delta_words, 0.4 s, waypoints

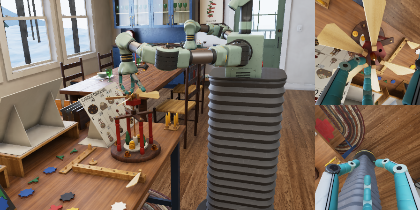R 216 316 1970, 0 100 0, 99 0 13, 44, tips 0 -30 146, 26 15 147, -26 15 147. L -147 354 1363, 4 100 -4, 63 -6 -77, 81, tips 0 119 121, 12 -7 148, -11 -6 148. Base. Camera 672, -1 30 95, 100 3 0

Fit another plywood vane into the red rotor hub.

R right 0 open 1t500499500i500500499m500500500 L right 1 down 12 close 15t500500501i487501495m513501495 B500500500
